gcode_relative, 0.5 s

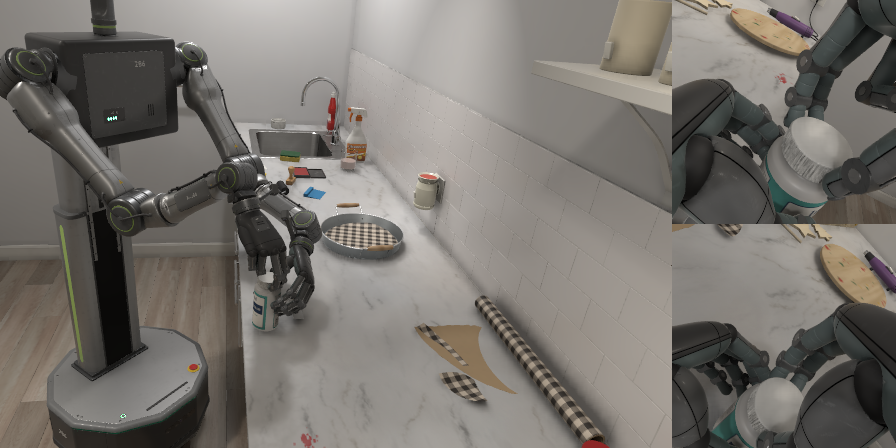R 781 -115 1044, 1 2 -100, 96 -29 0, 43, tips 17 24 148, 29 84 150, 7 84 149, -12 51 67, -26 50 60. L 783 -112 988, -22 -84 -50, -97 26 0, 56, tips 18 -16 148, 25 -90 149, 5 -91 149, -15 -86 145, -33 -87 130. Camera 1440 -909 1667, -48 78 -42, 83 55 8

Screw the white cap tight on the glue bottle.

T1 G91 G1 X1.0 Y-0.1 Z0.6 A0.2 B0.0 C-20.2 S27.7
T1 M100 (thumb) 1.6 0.3 0.2
T1 M100 (index) -0.8 -0.9 -0.9
T2 G91 G1 X0.1 Y0.6 Z-0.1 A0.0 B0.0 C0.0 S41.4
